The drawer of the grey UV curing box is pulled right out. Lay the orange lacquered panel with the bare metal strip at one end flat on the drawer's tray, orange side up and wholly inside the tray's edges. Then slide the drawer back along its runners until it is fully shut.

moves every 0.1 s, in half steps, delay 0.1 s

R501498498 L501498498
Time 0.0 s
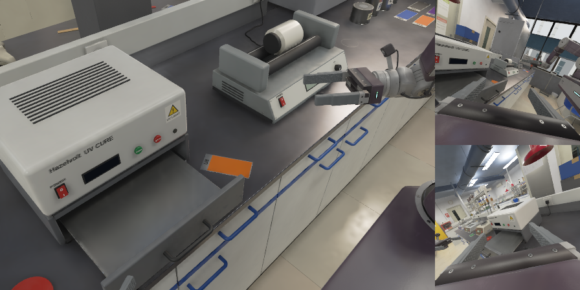C543 R562620428400509497499517599110e623559398 L486637311531507595595489470110e477570250

R491514501500500496500
R476536506502502488500
R458560510503504480500
R445580512502506473497 L500500500
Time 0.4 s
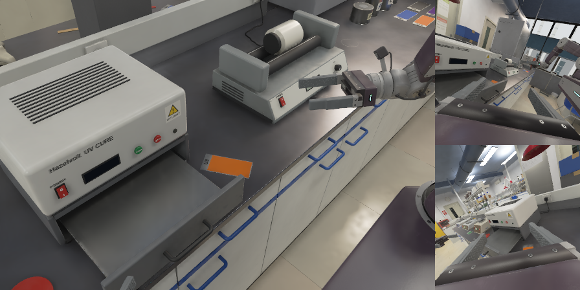C543 R557627429401517498501516599110e619560400 L486637311531507595595489470110e477570250

R438592513503508469500
R436594512504508467494
R436594512504508467500
R436594512502508465495
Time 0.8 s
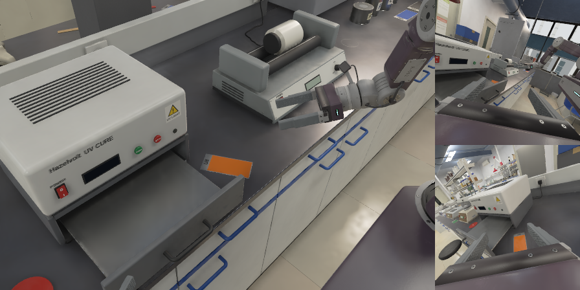C543 R542648432408538503509513599101e606564402 L486637311531507595595489470110e477570250

R436594512504510465500
R435592510504510467494
R435592508504508467500
R437592509504508465500
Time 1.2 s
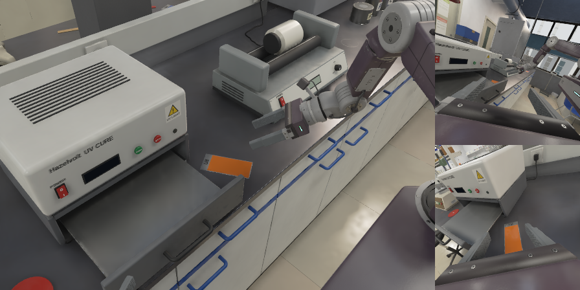C543 R528668434420559509517508598090e590570402 L486637311531507595595489470110e477570250

R440590508504508467500
R443586504504508467500
R452572502503508474500
R466552500504506484497
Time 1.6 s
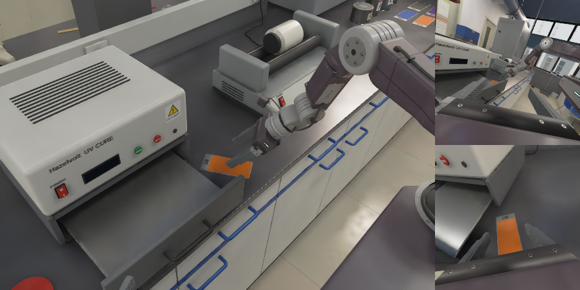C543 R515686435435575513522502598090e575580398 L486637311531507595595489470110e477570250

R481530499502504494497
hold
hold
hold
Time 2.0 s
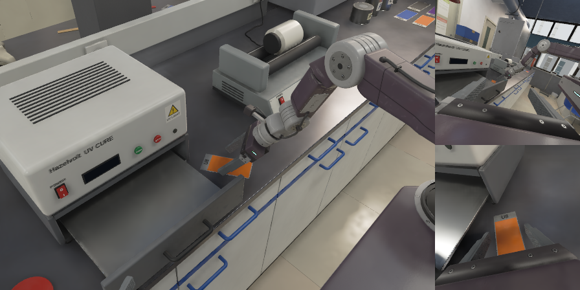C543 R513690435437577515524500597087e572583397 L486637311531507595595489470110e477570250

hold
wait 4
R504496500
hold
hold
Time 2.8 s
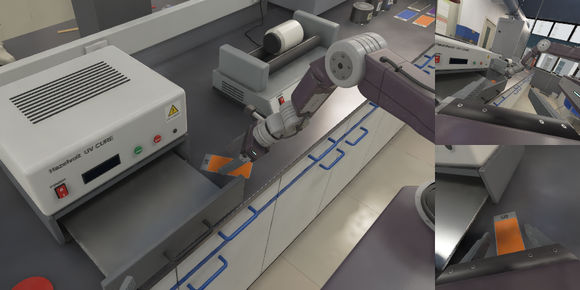C543 R513690435437576515524500597087e572583397 L486637311531507595595489469110e477570250

hold
R501502498
R501506498500498500500
R501508498
R501510498
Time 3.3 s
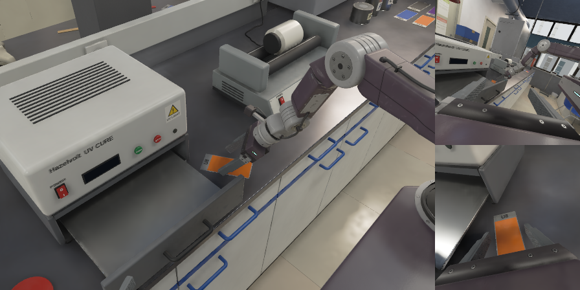C543 R513691435437577515523500597087e572584398 L486637311531507595595489469110e477570250

R501510498
R501510498
R503508499
R503510499
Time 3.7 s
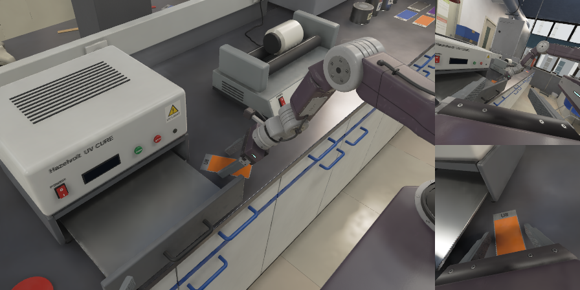C543 R512693435437576515523500597087e572586398 L486637311531507595595489469110e477570250

R503498499
hold
hold
hold
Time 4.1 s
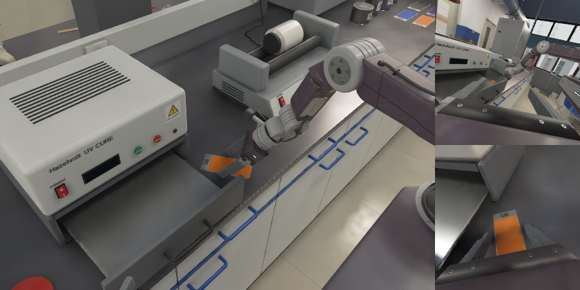C543 R513693435437577515523500597087e572586398 L486637311531507595595489470110e477570250

hold
hold
R500504500
R502508501501500498496
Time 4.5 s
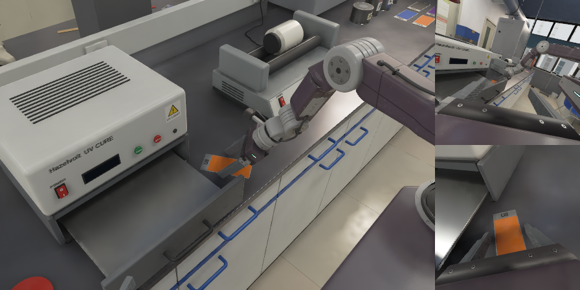C543 R512693435437576515523500597086e572586398 L486637311531507595595489469110e477570250

hold
hold
R502508501500500500496
hold
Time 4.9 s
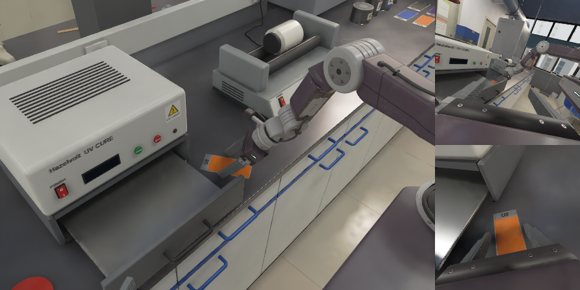C543 R512693434438577515523500597082e572586398 L486637311531507595595489469110e477570250

R502508501500500500496
hold
R502508501501500498496
hold
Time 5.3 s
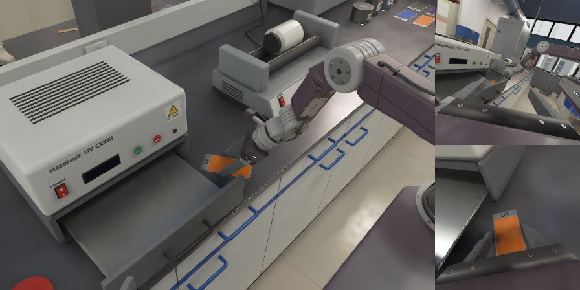C543 R513693435437576515523500597075e572586398 L486637311531507595595489469110e477570250

R502508501501500498496
hold
R501508503500500500496
hold
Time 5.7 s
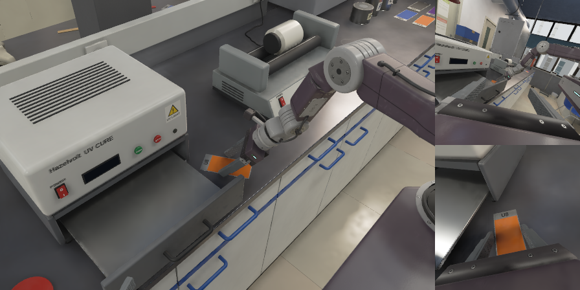C543 R512693434437576515523500597069e572586398 L486637311531507595595489469110e477570250

R502508501501500498496
hold
hold
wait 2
R502504501501500498490
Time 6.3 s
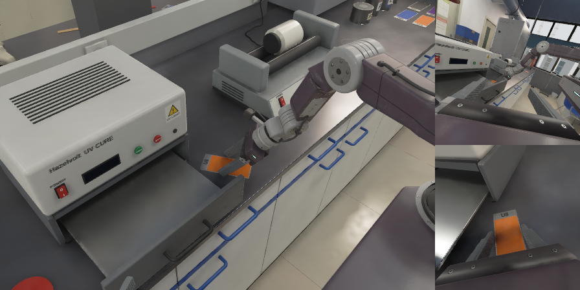C543 R512693435437576515523500597070e572586398 L486637311531507595595489469110e477570250

R504496500
R509478499500492500500
R511454493500484500500
R506432477500476500500
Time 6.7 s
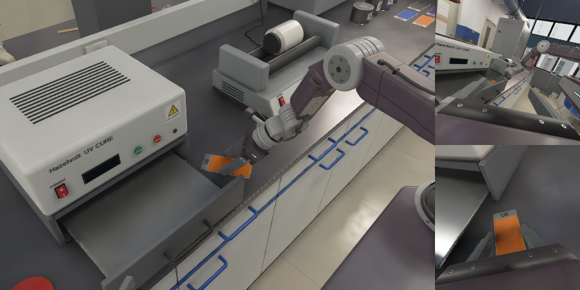C543 R513690435437577512519500598069e573582398 L486637311531507595595489469110e477570250

R494420459500468500500
R470430442497464501500
R450450428497464501500
R437470423500464500500
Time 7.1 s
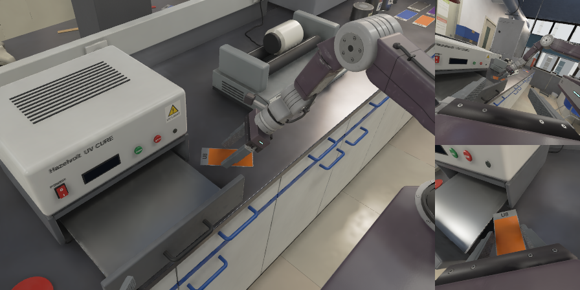C543 R509676425436577498496500600069e572572394 L486637311531507595595489469110e477570250

R433484422500464500500
R431494421499464502500
R432500424499464502500
R433508426499464502500
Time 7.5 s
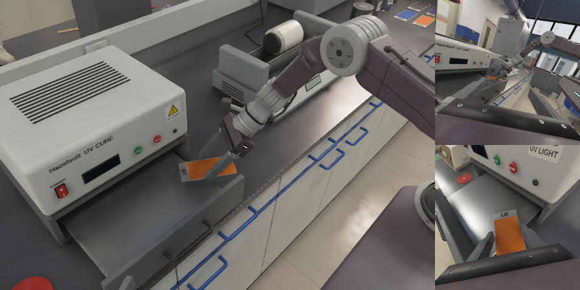C543 R494674408439577481470500595069e562575388 L486637311531507595595489469110e477570250

R433516428499466502500
R436524431499468502500
R443528441499470502500
R460528458499482502500
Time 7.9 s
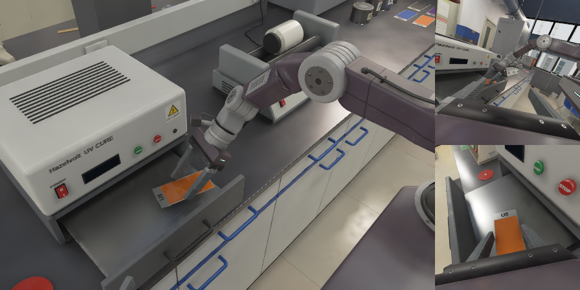C543 R480678393446577466447500585069e554589383 L486637311531507595595489470110e477570250

R477524475499494502500
R492512488
hold
hold
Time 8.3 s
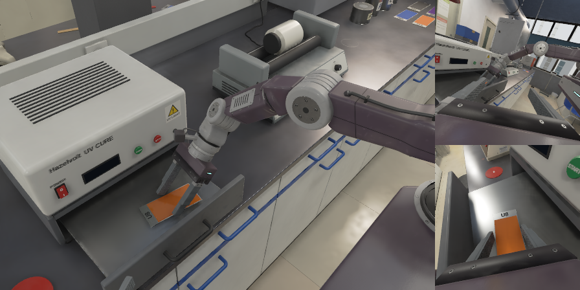C543 R475683388448577463442500581069e552594381 L486637311531507595595489470110e477570250

hold
R502500501
R502504501
R502506501
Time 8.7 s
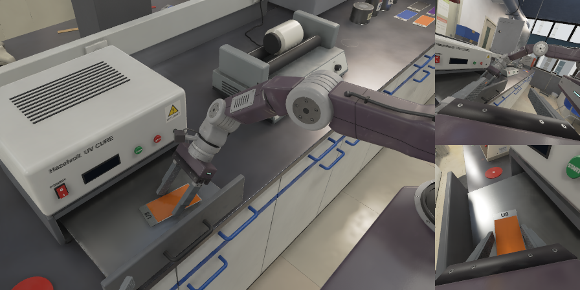C543 R475683388448577463442500582069e552595381 L486637311531507595595489469110e477570250

R504506501
R504506500
R503498499500500500500
hold
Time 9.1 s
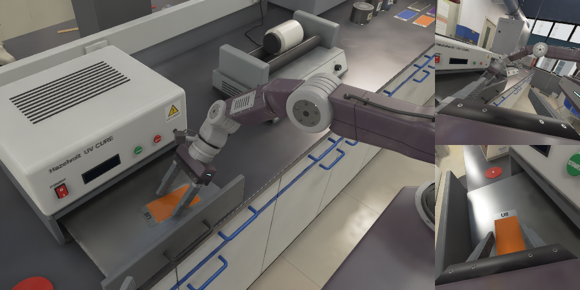C543 R475684388447577463442500582069e552596381 L486637311531507595595489470110e477570250

R503498499
hold
hold
hold
R504498500500500500519
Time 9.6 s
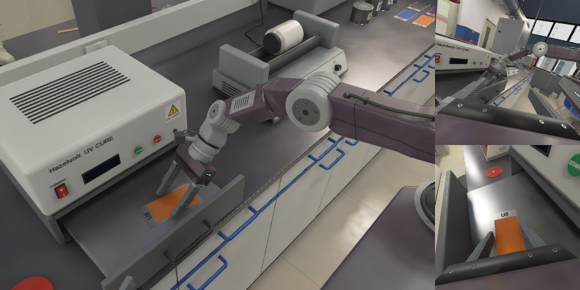C543 R475684388448577463442500582069e552595381 L486637311531507595595489469110e477570250

hold
hold
hold
R502496501
R503488499
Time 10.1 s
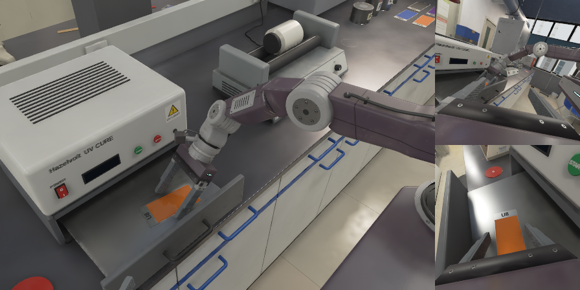C543 R475684388448577463442500582088e552595381 L486637311531507595595489469110e477570250

R503478499
R503472499
R504472501
R504482501
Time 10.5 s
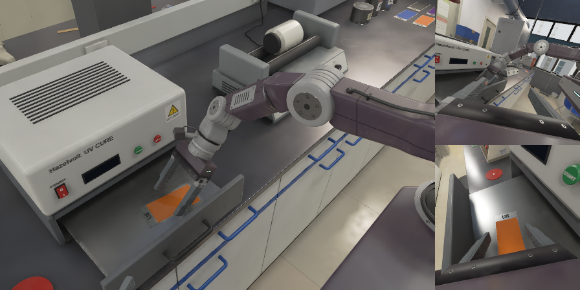C543 R475679388448577463442500582088e552590381 L486637311531507595595489469110e477570250

hold
R503498499
hold
R505490498500500500475
R508470496500502500500
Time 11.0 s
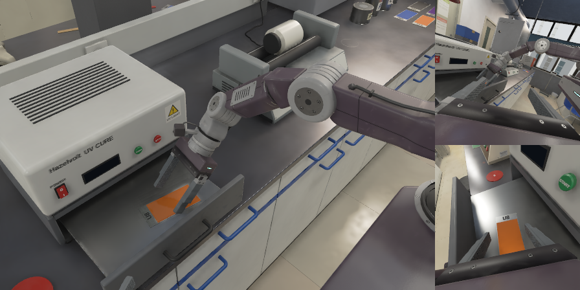C543 R475678388448577463442500582088e552589381 L486637311531507595595489469110e477570250

R513446494502506501460
R521422489502510501471
R530408477502512501466
R539408463501514498500
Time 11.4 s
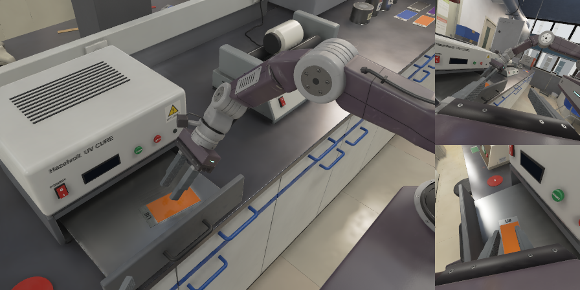C543 R478665387445577467447498585025e555569378 L486637311531507595595489469110e477570250

R548424445501514498486
R555456426499512497500
R556494416499512497500
R551532414500512496500
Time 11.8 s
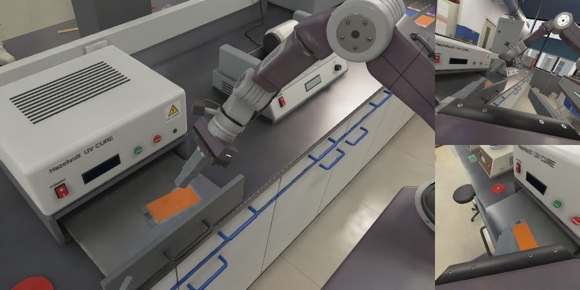C543 R488652374442577474456498590000e561549368 L486637311532507595595489469110e477570250

R544560422500514496500
R531576435500514496500
R517578455500512496500
R499562480499510497500
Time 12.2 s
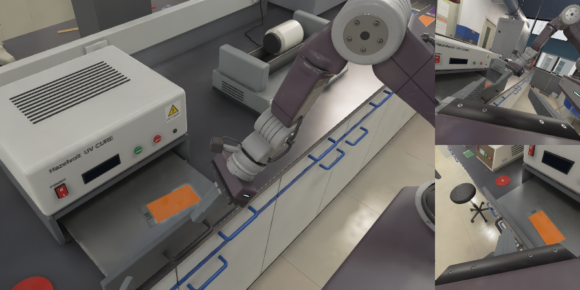C543 R495666359442579480466499594000e554554362 L486637311531507595595489469110e477570250

R484540503498508499500
R477516515500508500500
R476502523499510502500
R469496531499512504500
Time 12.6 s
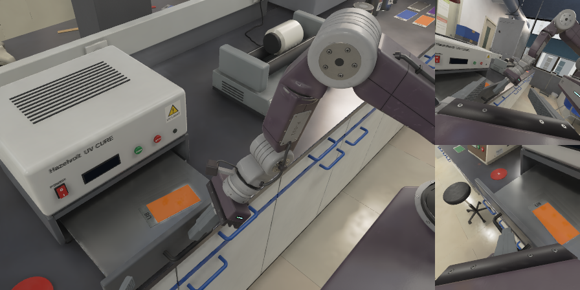C543 R491673359442579483472500596000e551559363 L486637311531507595595489470110e477570250

R459498542500514504500
R446498555500518506500
R439498561500520506500
R434498563500522506500
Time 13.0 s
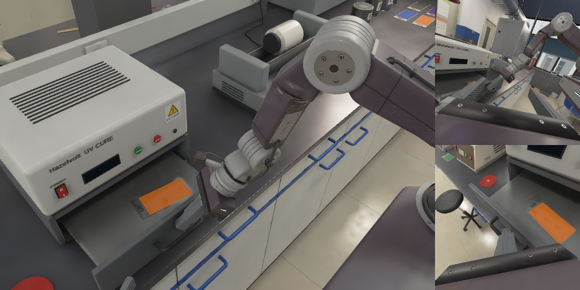C543 R482673368438578489483501599000e549564365 L486637311531507595595489470110e477570250

R434498563502522507500
R436496564501522509500
R437496562501522509500
R437498560502520507500
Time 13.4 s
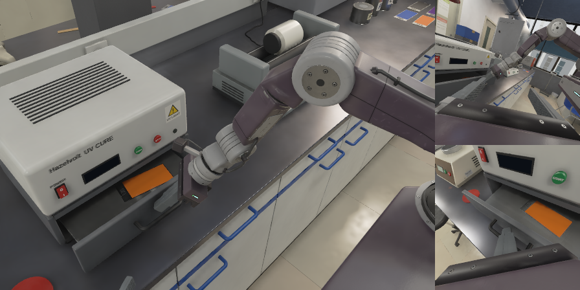C543 R468674382433575499498500600000e546572366 L486637311531507595595489470110e477570250

R444498554502518507500
R458496544500514504500
R473496528501510503500
R488496515
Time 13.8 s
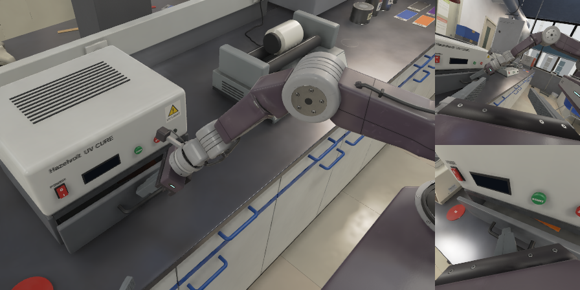C543 R457674391432573506510500600000e545580367 L486637311531507595595489470110e477570250

R498496506501502503500
hold
hold
hold
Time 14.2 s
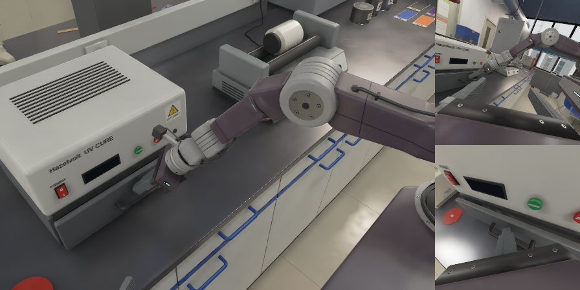C543 R456674392431572508511500599000e545581367 L486637311531507595595489470110e477570250

R499496504
R498496506
R498496506
R496496505
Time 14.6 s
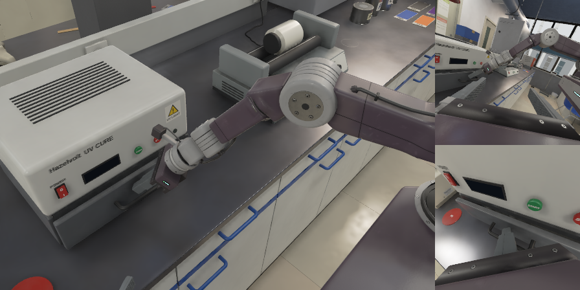C543 R455674393431572508511500599000e545581367 L486637311531507595595489469110e477570250

R495496507
hold
R498498506
R498498506
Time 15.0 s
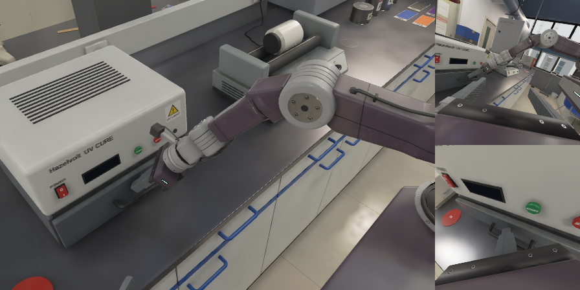C543 R455674394431572508511500599000e545582368 L486637311531507595595489469110e477570250

R495498507
R495498509
R502500501500500500500
R501498503
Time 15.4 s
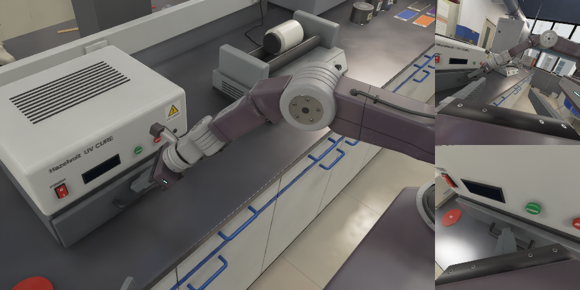C543 R455674394431572508511500599000e545583368 L486637311531507595595489470110e477570250

hold
hold
hold
hold
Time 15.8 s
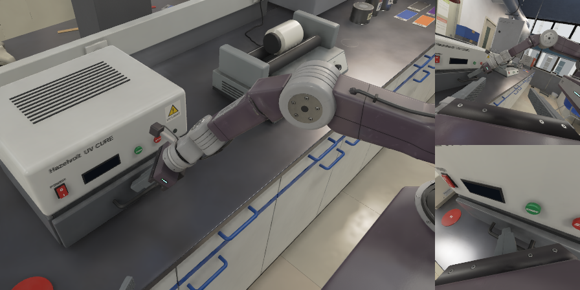C543 R455674394432573507511500599000e545583368 L486637311531507595595489469110e477570250

R518488492
R537476482501500503525
R559466468
R572458461500500500540
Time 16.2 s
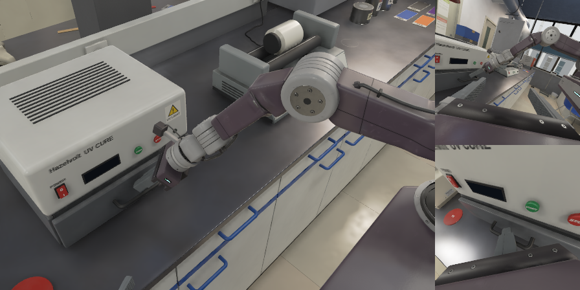C543 R459670392431572508511500599000e547573367 L485638311531507595595489469110e477570250

R577456458500500500540
R572460461498500499540
R556470470499500497540
R540480479499498497539
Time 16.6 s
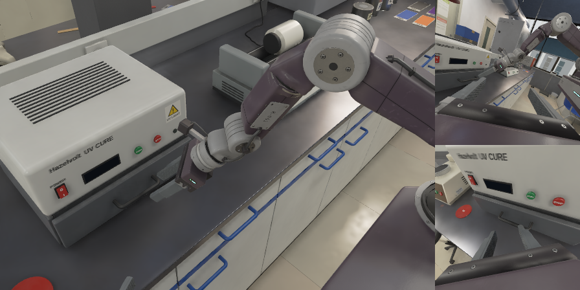C543 R474661384431571509512500599082e552558363 L486637311531507595595489469110e477570250

R522490487
hold
R503500497500500500500
hold
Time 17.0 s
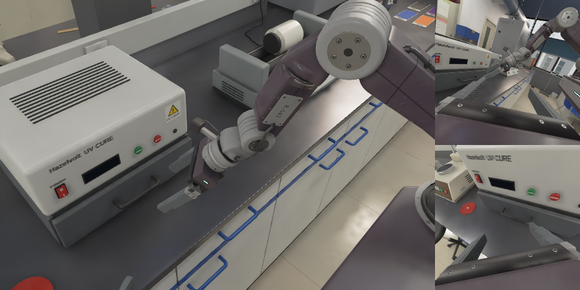C543 R477660382431572508511500599110e553555363 L486637311531507595595489469110e477570250

R504498500
hold
hold
hold
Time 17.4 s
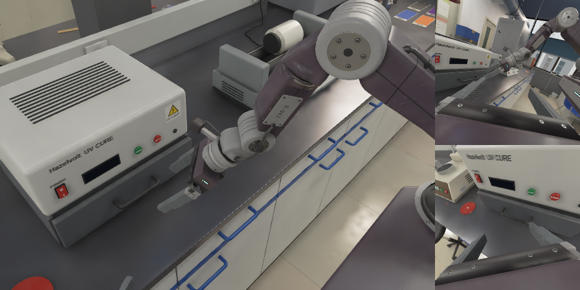C543 R477660382431572508511500599110e553555363 L486637311531507595595489469110e477570250

hold
hold
hold
hold
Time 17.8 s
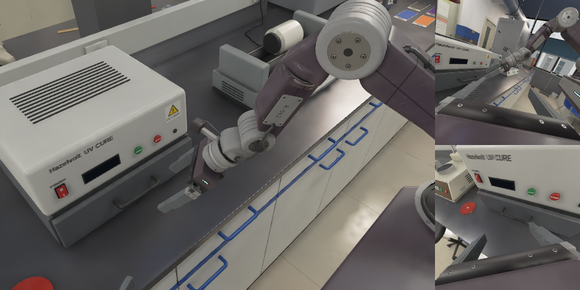C543 R477660382431572508511500599110e553555363 L486637311531507595595489469110e477570250

hold
hold
hold
hold
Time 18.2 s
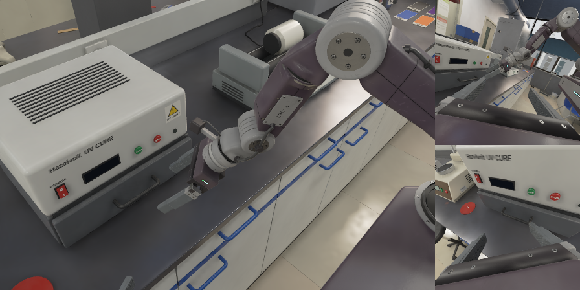C543 R477660382431572508511500599110e553555363 L486637311531507595595489469110e477570250

done
